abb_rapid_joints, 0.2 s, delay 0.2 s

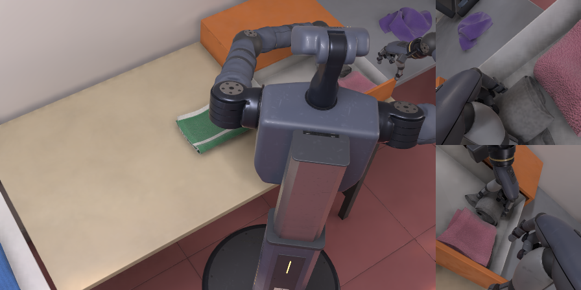R joints 68 73 -72 112 84 -53 -1, 508 -280 173, 0 0 -100, 77 64 0, 47, tips 15 4 125, 15 90 126, 6 43 75, -10 40 66, -22 39 60. L joints 75 -1 -98 52 79 -38 5, 632 -123 45, 0 1 -100, -62 78 0, 55, tips 15 0 126, 15 -96 127, 6 -43 73, -10 -40 65, -21 -39 58. Torso joints 698. Base. Camera -953 191 1615, 59 3 -80, 12 -99 4
T_ROB_R: MoveAbsJ [68.1,72.6,-71.8,111.9,83.8,-52.7,-1.4], vmax, fine, tool0;
T_ROB_R: g_MoveTo 47.4;
T_ROB_R: Set_thumb [15.0,3.9,124.7];
T_ROB_R: Set_index [14.5,89.5,125.6];
T_ROB_R: Set_middle [6.3,43.3,74.5];
T_ROB_R: Set_ring [-9.8,40.0,66.2];
T_ROB_R: Set_little [-21.7,38.8,59.7];
T_ROB_L: MoveAbsJ [75.2,-1.0,-97.7,51.7,79.1,-38.3,5.3], vmax, fine, tool0;
T_ROB_L: g_MoveTo 55.0;
T_ROB_L: Set_thumb [14.6,0.3,125.6];
T_ROB_L: Set_index [15.0,-95.9,126.6];
T_ROB_L: Set_middle [6.3,-43.4,72.9];
T_ROB_L: Set_ring [-10.2,-40.1,65.0];
T_ROB_L: Set_little [-21.0,-38.9,58.3];
Set_torso [698.3];
Set_base [0.0,0.0,0.0];

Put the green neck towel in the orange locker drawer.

T_ROB_R: MoveAbsJ [68.3,71.7,-71.8,111.9,83.2,-53.0,-0.8], vmax, fine, tool0;
T_ROB_R: g_MoveTo 47.0;
T_ROB_R: Set_thumb [15.0,4.5,124.7];
T_ROB_R: Set_index [14.5,88.5,125.6];
T_ROB_R: Set_middle [6.3,43.3,74.6];
T_ROB_R: Set_ring [-9.8,40.0,66.3];
T_ROB_R: Set_little [-21.5,38.8,59.7];
T_ROB_L: MoveAbsJ [75.9,-0.1,-97.6,53.3,78.7,-38.6,6.5], vmax, fine, tool0;
T_ROB_L: g_MoveTo 62.7;
T_ROB_L: Set_thumb [14.7,6.1,124.5];
T_ROB_L: Set_index [15.0,-99.5,125.9];
T_ROB_L: Set_middle [6.3,-43.0,73.9];
T_ROB_L: Set_ring [-10.3,-40.3,66.1];
T_ROB_L: Set_little [-21.0,-39.0,59.4];
